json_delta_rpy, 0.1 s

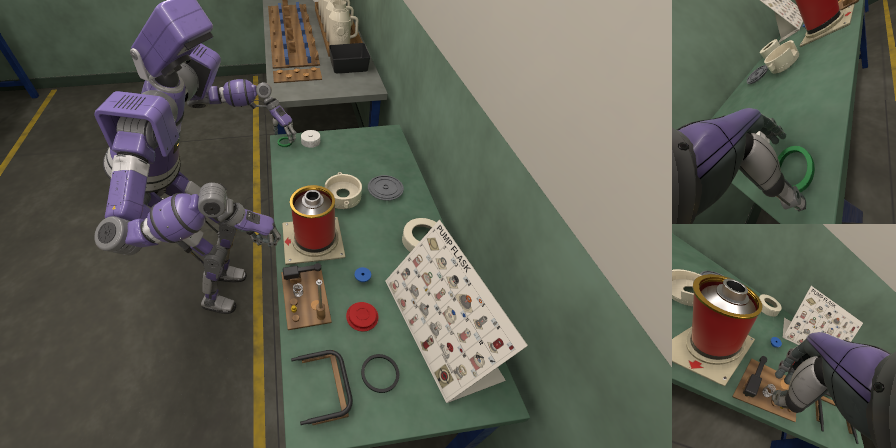R 450 -371 232, 1 0 -100, 98 17 1, 18, tips 15 31 124, 24 63 126, 6 63 125, -10 41 66. L 320 421 39, 0 0 -100, -87 50 0, 86, tips 15 4 125, 23 -97 125, 6 -97 125, -10 -40 66. Base. Camera 746 -1066 1122, -8 66 -75, 99 12 0

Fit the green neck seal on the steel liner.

{"left": {"position": {"x": 1.2, "y": 0.6, "z": -5.3}, "grip": 0.89}}
